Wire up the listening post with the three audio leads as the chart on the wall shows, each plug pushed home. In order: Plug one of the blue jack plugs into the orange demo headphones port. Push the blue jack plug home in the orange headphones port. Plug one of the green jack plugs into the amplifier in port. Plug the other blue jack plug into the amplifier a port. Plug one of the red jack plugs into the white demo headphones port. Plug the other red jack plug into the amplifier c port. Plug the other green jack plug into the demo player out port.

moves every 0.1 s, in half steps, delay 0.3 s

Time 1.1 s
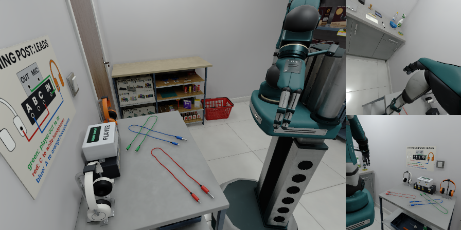C531 R569559353501600500451500413096t515488623i521606624m504606625e621481454

hold
R500496500
R500484500e500484500
R500468500e500466500
R500454500e500456500
R500446500e503458503
R500448500e503458503
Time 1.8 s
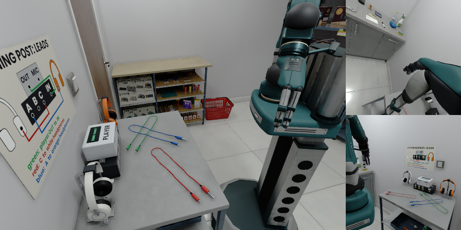C531 R569557353501600500451500413096t515488623i521606624m504606625e621480454

R500456502e500458500
R500458500e500456500
R500456500e500456500
R500456500e500456500
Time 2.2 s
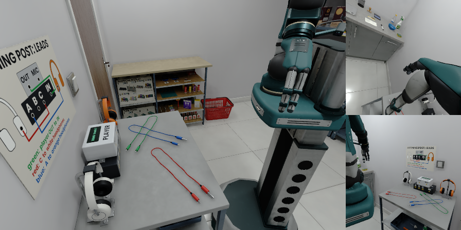C531 R569547353501600500451500413096t515488623i521606624m504606625e621471454

R500460500e500456500
R500462500e500456498
R500472500e497458497
R500486500e500474498
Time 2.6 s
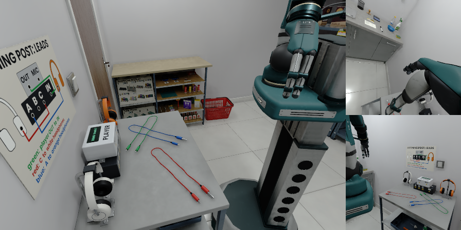C531 R569538353501600500451500413096t515488623i521606624m504606625e621462454

hold
hold
hold
hold
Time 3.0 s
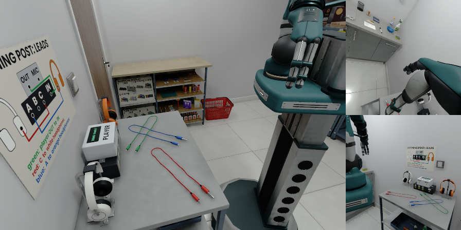C531 R569533353501600500451500413096t515488623i521606624m504606625e621454453

hold
Ri499500500m500495500
Ri497500500m500471496
Ri495500500m501446477
Ri495500500m502446460
Rm502467455
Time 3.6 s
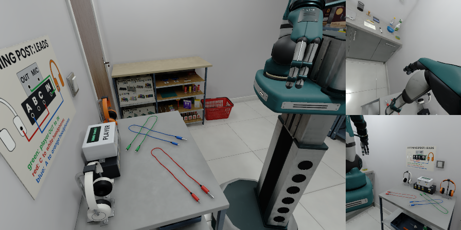C531 R569533353501600500451500413096t515488623i521606624m504603625e621454453

Rm501488470
Rm500499488
Rm500499496
R499500502t500503501i500494501m500500498
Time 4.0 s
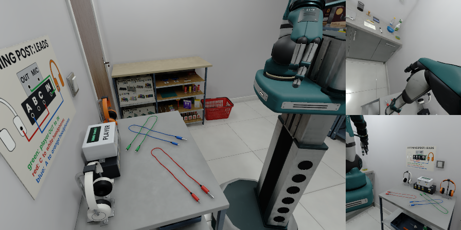C531 R569533353501600500451500413072t515488623i516605624m506545582e621454454

R488508511500506498500t500512501i500483498
R473518523499516496500t500511501i500484497
R450536541500528492500t500512500i500485490
R428552560500540490500t500509496i501487485
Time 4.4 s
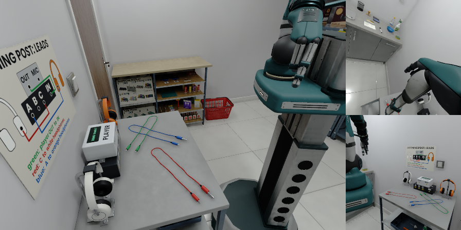C531 R569533353501600500450500413068t515489623i515602625m506544575e621454454

R414562578499548488500t500511490i501489487
R408568590499554488500t500513483i500497492
R408570598499556488500t500509486i500498498
R412570605497558488500t500506496i500497499
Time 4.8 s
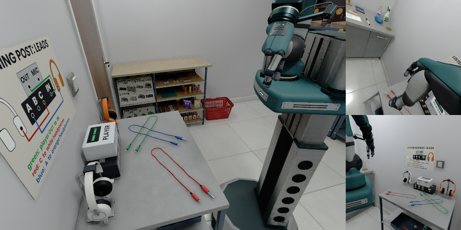C531 R558541362507600498432503427041t515505623i516579612m506544574e622454451

R415570610498558490500t500502505i501492499m500500498
R418570616496556491500t500503498i500499500m500499500
R424570621496556491500t500503496i500498499m500500499
R429570624496558491500t500498496i500503501m500500501
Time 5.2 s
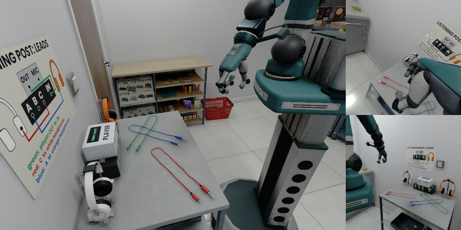C531 R541556380515599492409510459028t516516610i516575607m506544574e619453444

R436568628496558491500t500500498
R443570631494556493500
R449570633494556493500
R454570634494556493500
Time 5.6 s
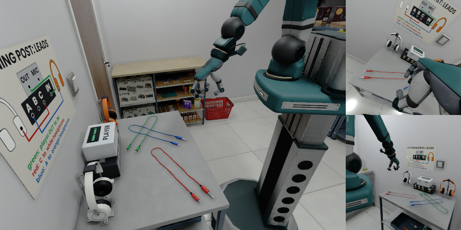C531 R527570402517597482402517498026t516518608i517573607m506544574e607453437

R461568630494552493500
R472564626495550495500
R481552603495540497500
R489536577498528499500
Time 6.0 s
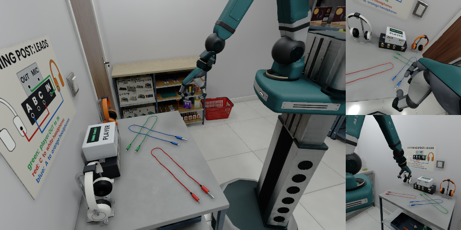C531 R516584425514595471409524535025t516519607i517574608m506544574e590456437

R495520547500514500500
R499508523500506500500
hold
hold
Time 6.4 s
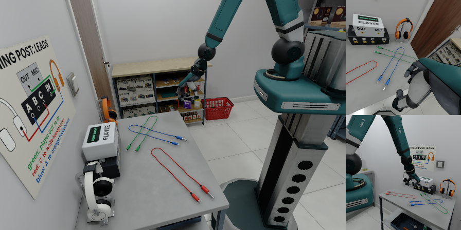C531 R512594442509593464422528555025t516519607i517574608m506544574e577461442

hold
hold
hold
R499498502
hold
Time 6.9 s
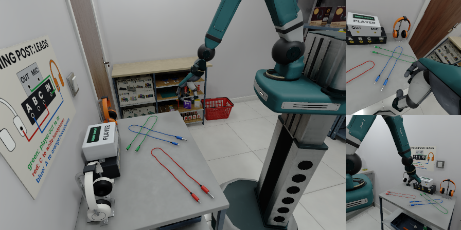C531 R512594444508593464422528556025t516519607i517574608m506544574e575461444

hold
hold
B503500501
B514500505
B529500512
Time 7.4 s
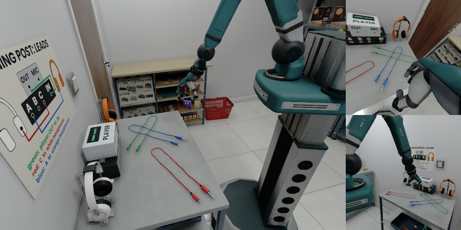C531 R512594444508593464422528556025t516519607i517574608m506544574e576461444

B541501517
B544501518
B537501514
B522500508
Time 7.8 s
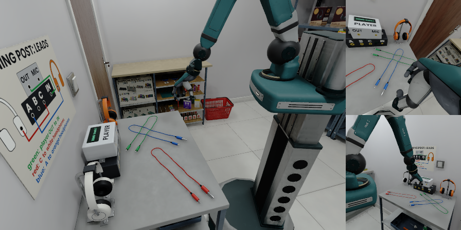C531 R505594443509593465421528555025t516519607i517574608m506544574e570461444

hold
hold
hold
hold
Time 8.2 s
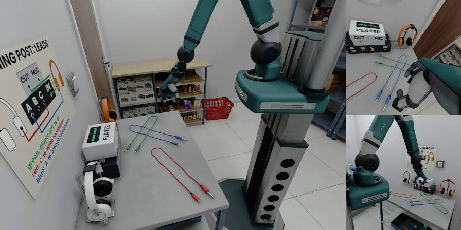C531 R491594440510593465419529552025t516519607i517574608m506544574e555461443

R498502500500498500500t501501500i500499500
R501510496505490503500t500502499i500498499
R503522491509478505500t500504499i500496499m500500498
R499540484516464507500t500501499i500499499m501500500
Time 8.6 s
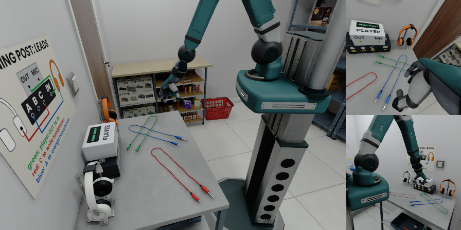C531 R491594440510593465419528552025t516519607i517574608m506544574e555461443

R498552480520452511500t500502499i500497499m500500499
R502558477525446514500t501499500i500501500m500500501
R504560475527444516500t500499501i500501501
R503560473527444516500t500499501
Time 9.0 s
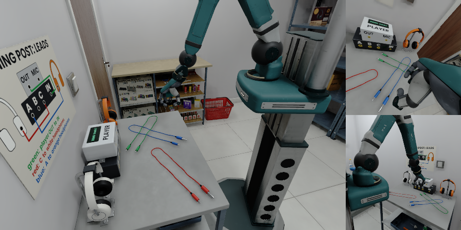C531 R492600439512596475410521537021t516521606i517572607m506544573e551463443

R503562473529444515500
R504562475529446517500
R506562475529446517500
R508562474532446519500
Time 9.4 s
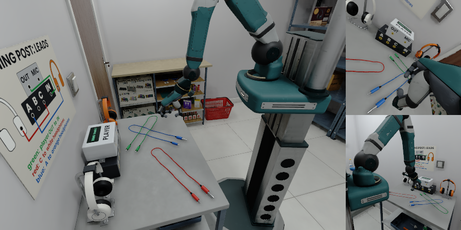C531 R492613435507600499400507500022t516521607i517572608m506544574e539471440

R506562475532448519500
R506562477532450519500
R506560477531454517500
R507548481525462514500
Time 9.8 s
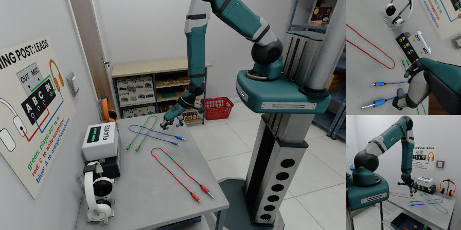C531 R492626431491597521407499463022t516521607i517572608m506544574e526484435

R506534487518474511500
R503516493509486506500
hold
hold
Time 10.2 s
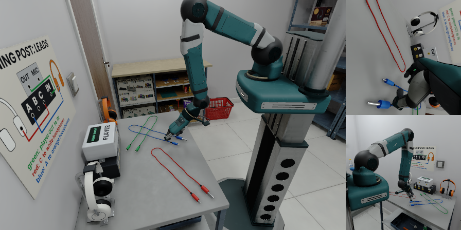C531 R493637427472590534423500436022t516521607i517572608m506544574e517499429

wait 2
R500502500t501505500i501496500
R500506500t500504499i500496499m500500499
R502508502t500504500i500496500m500500501
R502510502t500504499i500496499m500500499
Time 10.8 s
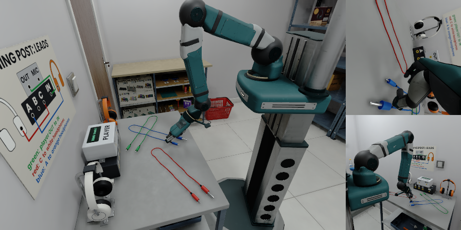C531 R493638427469588536425500433022t516521607i517572608m506544574e516502428

R502510502t500501500i500499500m500500501
R502510502t500502499i500496499m500500499
R503510504t500498500i500501500m500500501
R500510502500500502500t501499501i500501501
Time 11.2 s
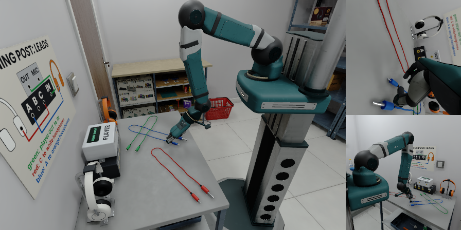C531 R493640427469588536425500434014t517526606i517567607m506544574e515504428

R500510502
R502512500
R502512500
R500510500
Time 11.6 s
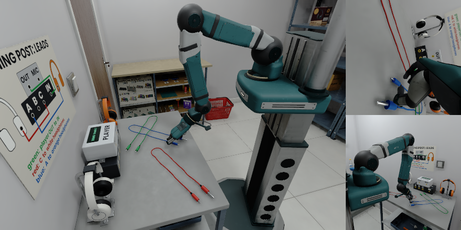C531 R493642427468588536425500434015t517526606i517568608m506544574e514506428

R500510500
R500510500
R500510500
R500510500
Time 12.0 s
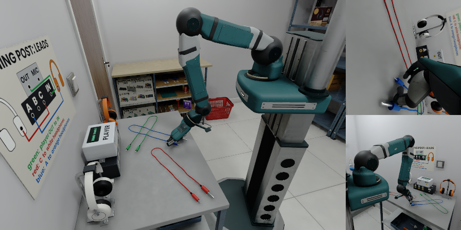C531 R494644427468588536425500434015t518526607i517568608m506544574e513509427

R500512500
R500500500
hold
hold
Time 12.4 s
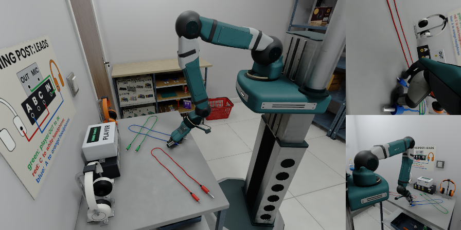C531 R493646427468588536425500434015t517526607i517568608m506544574e512511427

hold
hold
hold
Rt500502500i500499500
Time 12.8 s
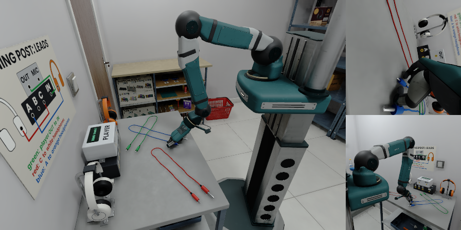C531 R493646427468588536425500434015t517526607i517568608m506544574e512511427

R502500502t500505500i500495500
R502500502500500498500
Ri501495500
R500500500498504498500t500502500
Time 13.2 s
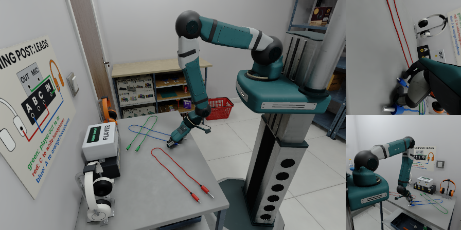C531 R494646427468588536425500434014t517526607i517568608m506544574e512511427

R498500502488516490500i500498500
R496500503476532482500t500497500
R497500505468544479500t501503498i501494498m500500498
R499500504464550480500t501508496i502490496m500500497
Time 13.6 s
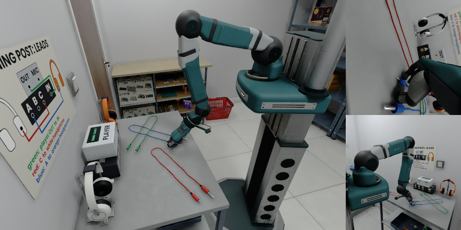C531 R494646427470589535424500435007t517531607i518562608m506544574e512511427

R499500504461556485500t501510495i502490495m500500497
R499500504459558489500t500505498i500495498m500500497
R501500504460560493500t500499501i500499500m500500497
R501500504459560495500i500500501m500500497
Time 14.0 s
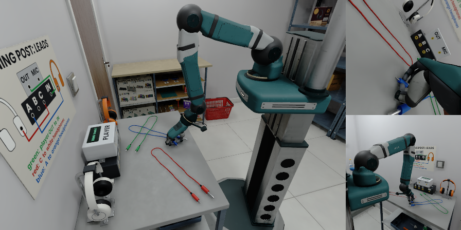C531 R494646427493598519407500463001t518534605i519557606m506544572e513507430

R503502504460558501500t500498501m500500497
R503502504460554505500
R503502504463548509500t500500501i500499500m500500501
R503502504469540510500m500500502
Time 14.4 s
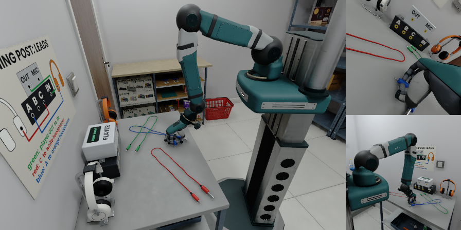C531 R495646427500599490400500505002t518533605i519557607m506544569e513506433

R502502502481524505500m500500503
Rm500500503
hold
Rm500500502
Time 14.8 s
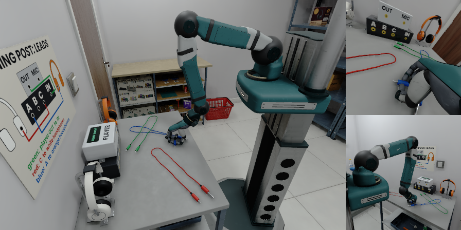C531 R495646426488594468407500536003t518533607i519558608m506544569e511511435

Rt500501499
Rt501505498i501495498
Rt501509495i502491495m500500497
Rt501512494i502489494
Rm500500497
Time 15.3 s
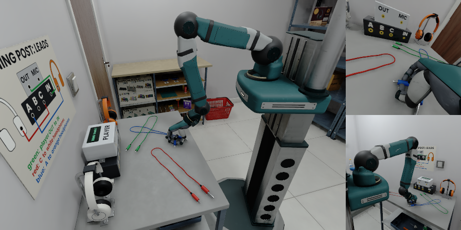C531 R495647426487593467407501537002t518533607i519558608m506543572e511512435

Rt501512494i501489494m500500497
Rm500500497
Rm500500497
Rm500500497
